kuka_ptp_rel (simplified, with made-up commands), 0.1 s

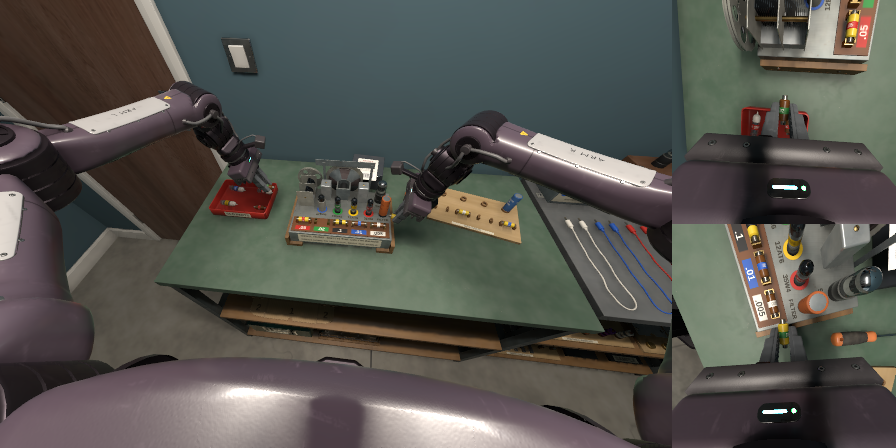R joints 92 41 -96 92 -68 7 61, 544 -122 117, 10 29 -95, 99 -15 5, 13. L joints 98 45 -108 66 -65 26 24, 622 281 120, 12 -34 -93, -99 0 -13, 13. Torso joints 725. Base. Camera 131 8 608, 60 7 -80, 11 -99 0

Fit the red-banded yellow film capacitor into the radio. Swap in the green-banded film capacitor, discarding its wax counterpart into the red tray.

R: PTP_REL {A1 -0.52, A2 -2.06, A3 0.90, A4 0.69, A5 0.07, A6 -0.46, A7 1.98}
R: GRIP(0.4)
L: PTP_REL {A1 -0.84, A2 -2.52, A3 -1.65, A4 -6.80, A5 0.37, A6 3.01, A7 -3.44}
L: GRIP(0.3)
